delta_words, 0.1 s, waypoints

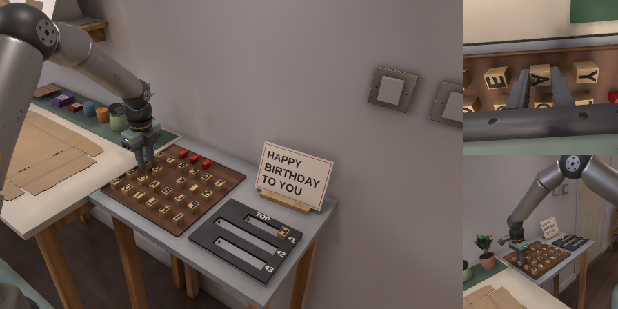R -247 617 874, 0 100 0, 57 0 82, 25. Base. Camera 645, 1 56 83, 100 -2 0

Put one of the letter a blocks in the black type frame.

R up 11 away 1 close 25 B500499500
